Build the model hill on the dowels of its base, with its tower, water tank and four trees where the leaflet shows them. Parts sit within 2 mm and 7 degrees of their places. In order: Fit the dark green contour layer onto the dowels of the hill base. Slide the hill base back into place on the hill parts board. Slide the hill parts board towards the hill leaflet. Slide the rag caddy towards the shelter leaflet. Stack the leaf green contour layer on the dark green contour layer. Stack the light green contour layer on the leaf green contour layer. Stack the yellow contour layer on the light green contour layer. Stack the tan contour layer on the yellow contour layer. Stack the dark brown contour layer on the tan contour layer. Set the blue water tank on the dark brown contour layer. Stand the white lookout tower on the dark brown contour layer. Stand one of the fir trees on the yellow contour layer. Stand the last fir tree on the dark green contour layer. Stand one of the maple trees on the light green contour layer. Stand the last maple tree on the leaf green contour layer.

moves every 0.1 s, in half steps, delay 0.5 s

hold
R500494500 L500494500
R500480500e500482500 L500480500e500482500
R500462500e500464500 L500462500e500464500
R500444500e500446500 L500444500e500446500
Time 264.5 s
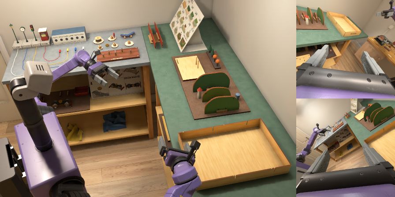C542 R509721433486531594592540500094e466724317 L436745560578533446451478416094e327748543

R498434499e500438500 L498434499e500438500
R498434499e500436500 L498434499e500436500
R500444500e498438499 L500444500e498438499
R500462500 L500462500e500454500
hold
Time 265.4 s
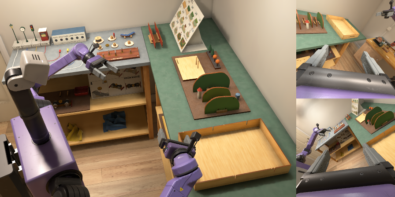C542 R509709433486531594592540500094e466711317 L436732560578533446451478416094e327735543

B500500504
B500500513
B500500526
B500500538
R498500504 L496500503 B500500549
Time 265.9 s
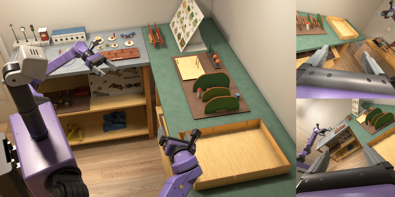C542 R509707433486531594592540500094e466709317 L436730560577533446451477416094e327734543

B500500558
R498500503 B500500566
L497500501 B500500573
B500500578
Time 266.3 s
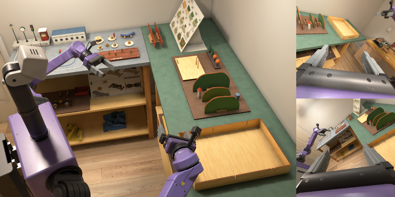C542 R509707437483530594591540503094e469709320 L432730562579533449454478414094e323734542

L497500500 B500500583
R499498501 B500500585
B500500585
B500500583
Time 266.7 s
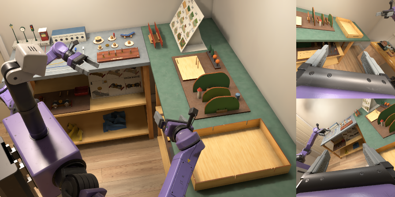C542 R504707461467531589589540519094e488709341 L406730569587533464470478407094e300734528

B500500581
B500500576
B500500570
R502500499 B500500561
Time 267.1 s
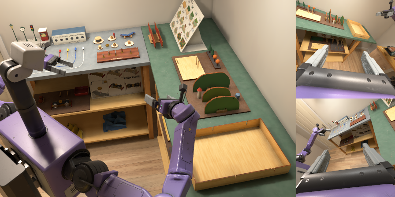C542 R491707489447531579582540540094e504709369 L370730572593533485492477403094e277734506

B500500553
B500500542
L504500501 B500500531
B500500519
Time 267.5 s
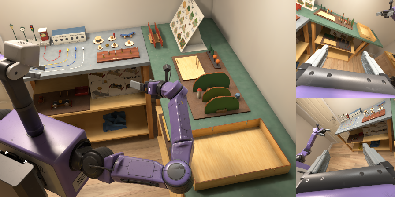C542 R473707512431531565572540557094e513709397 L337730566594533506514477404094e261734482

R503500497
L504498501 B504500502
B512500501
B521500503
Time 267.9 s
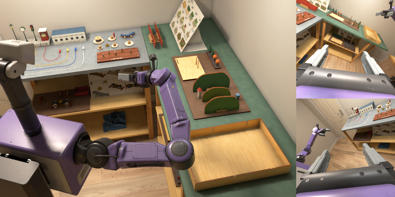C542 R460707524422531555563540566094e515709414 L317730559592533519527477407094e255734467

B528500505
B536500507
B543500509
B550501510
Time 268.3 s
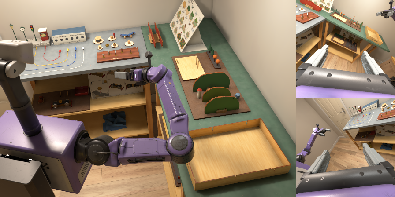C542 R458707526421531553561540568094e515709418 L315730558592533521530478407094e254734467

B556501512
B562501512
B567501511
B570501512
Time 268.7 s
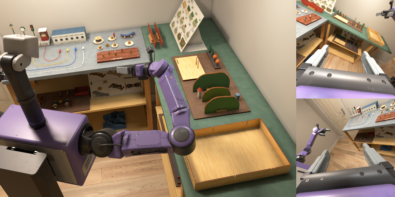C542 R459707539420531552561540569094e519709433 L316730569592533523531478408094e257734478

B573501513
B576501513
B577501514
B577501514
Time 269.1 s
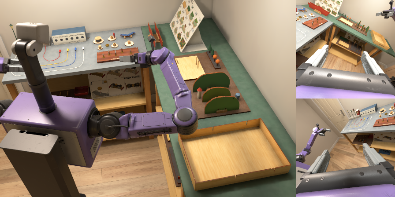C542 R461707564419531550558540571094e524709462 L317730589591533526534478409094e261734497

B577501514
L500500498 B576501514
B573501514
B570501513
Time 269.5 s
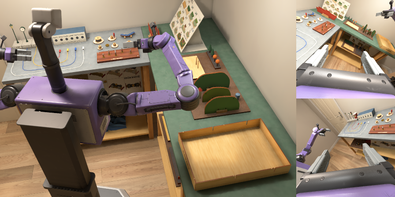C542 R462707596417531546555540573094e529709497 L317730616590533529537478410094e265734522

B566501512
B561501511
B555501510
B549500508
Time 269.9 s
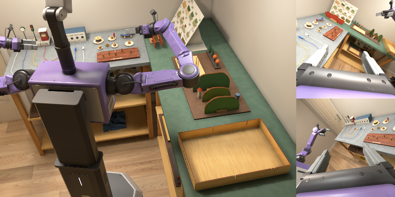C542 R463707630415531543552540575094e533709532 L317730644588533533541477412094e268734547

B542500507
B535500507
B527500507
B519500504
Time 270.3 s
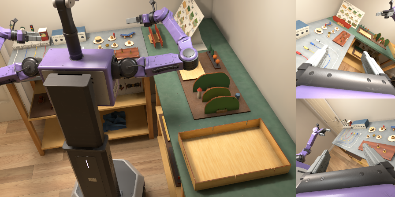C542 R461707659414531540550540577094e536709562 L315731667587533536544477413094e270734568

B511500502
B504500500
B500500496
B499500490
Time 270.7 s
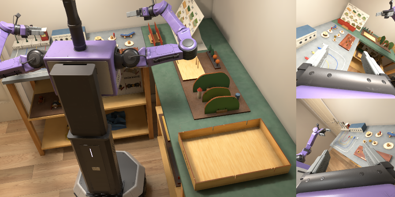C542 R460707676413531538548540578094e536709579 L314730681587533537546477414094e271734580

B500500482
B500500476
R504502501 L502500504 B500500470
R504500499 B500500464
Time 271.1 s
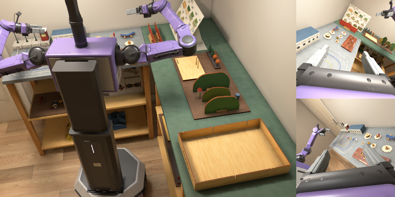C542 R460707680413531538548540578094e537709582 L314730685586533538546477414094e271734583

B500500458
L502500500 B500500452
B500500447
B500500442
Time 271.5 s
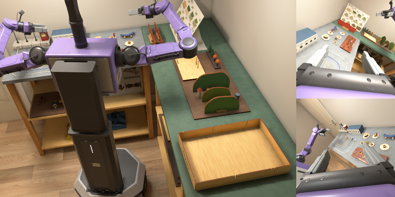C542 R466707677415531542552540575094e538709574 L320730689588533533542477412094e272734591

R502500499 B500500438
L502498499 B500500433
B500500428
B500500424
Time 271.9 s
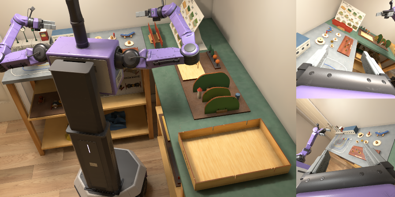C542 R480707668421531552561540569094e538710556 L336730698592533522531478408094e277734608

L502500499 B500500421
B500500418
B500500415
R500500497 B500500413
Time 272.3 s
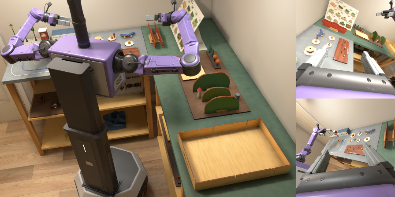C542 R497707652431531566572540557094e534710531 L362730707594533506514477404094e288733630

B500500411
B500500409
B500500407
B500500407
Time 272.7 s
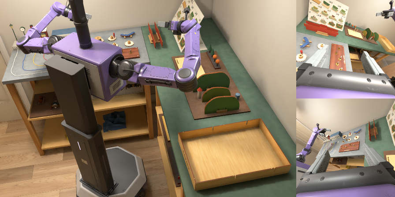C542 R515707629447531579583540539094e523710502 L395730713593533484492477403094e306733654

B500500407
B500500407
L500500500 B500501408
B500501409
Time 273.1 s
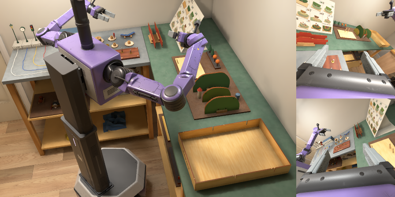C542 R528707598469531590590540517094e504710473 L433730710586533462468477408094e332733675

B500501411
B500501412
B500501415
B500501418
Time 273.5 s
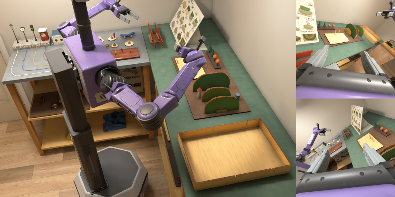C542 R533707564493531595591540494094e477710449 L470730696573533441445477419094e363733689

B501501422
B501501425
R500500502 B500501429
B500501432
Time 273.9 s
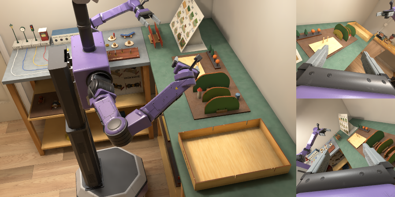C542 R529707532517531594587540471094e447710434 L501730675556533424427477436094e395733695

B500501438
B501501443
L500500502 B500501448
R502500501 B500501453
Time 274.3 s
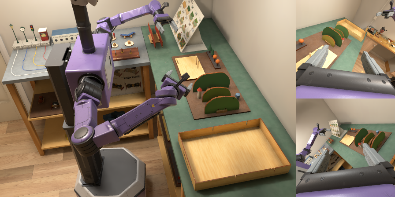C542 R519707505537531588578540453094e419710428 L523730651539533414415477453094e424733693

L499500502 B500501459
B501501466
R501500502 B501501471
L501500502 B500501477
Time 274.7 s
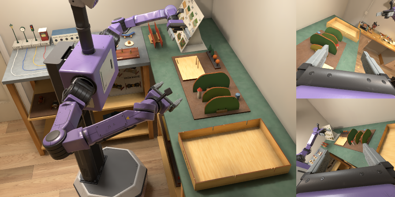C542 R507707486551531580569540440094e396710427 L536730629523533409408478468094e445733688

B500501483
R501498502 L497498503 B500501490
hold
L499500503
